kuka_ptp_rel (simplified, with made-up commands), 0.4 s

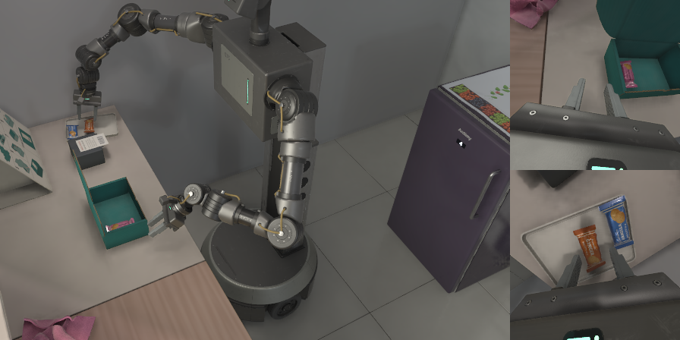R joints 79 61 -112 67 -47 4 32, 532 -596 65, 19 -1 -98, 92 -35 18, 52. L joints 25 36 -56 116 -9 -61 59, 538 154 110, 73 -23 -64, -30 -95 0, 36. Torso joints 773. Base. Camera 854 1274 1457, -39 -61 -69, -86 51 3

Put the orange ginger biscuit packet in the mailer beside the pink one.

R: PTP_REL {A1 -3.02, A2 -3.48, A3 -0.37, A4 -7.23, A5 0.70, A6 5.10, A7 -1.61}
L: PTP_REL {A1 0.11, A2 -0.13, A3 0.08, A4 -0.29, A5 -0.35, A6 0.11, A7 0.22}
